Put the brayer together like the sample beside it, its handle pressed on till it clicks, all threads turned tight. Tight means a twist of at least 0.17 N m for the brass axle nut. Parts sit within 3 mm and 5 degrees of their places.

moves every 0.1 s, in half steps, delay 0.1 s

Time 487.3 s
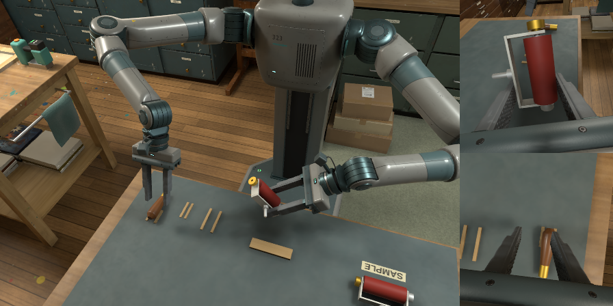C546 R429706402486592463406500535050e399621497 L510704395415552507508500600063e651675410

R460524513496502502500 L500498514498504490500
hold
hold
hold
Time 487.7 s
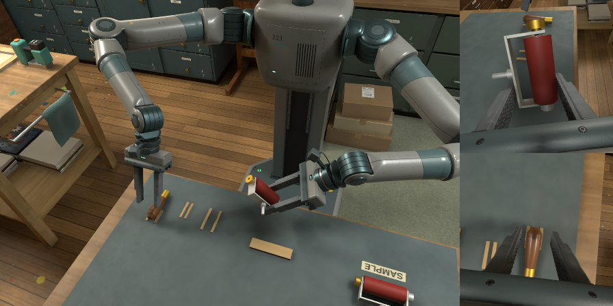C546 R422710403485591461407500536050e395625503 L510704397419558509511500599063e648672408

hold
L500496502
hold
R502500500
R504500500
hold
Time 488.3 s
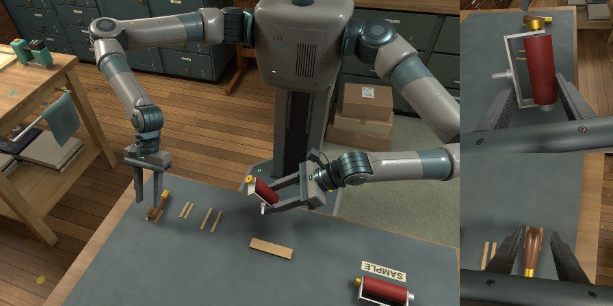C546 R422711403485591461407500536050e395625503 L509704397419558509511500599063e648672408

hold
hold
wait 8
R500516502498500500500
R502536500
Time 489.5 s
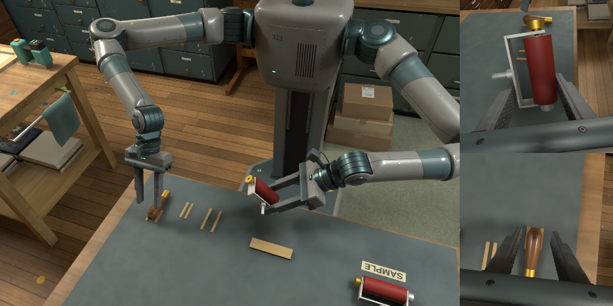C546 R423711403485591461407500536050e396625502 L509704397419558509511500599063e648672408

R502554500498498500500
R502560500
R500556500500498500500
R500550502e504524484
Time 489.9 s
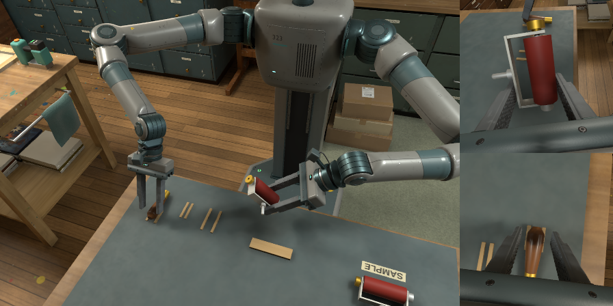C546 R423719403485590460406500535050e395629501 L509704397419558509511500599063e648672408

R500534502
R502518502
hold
hold
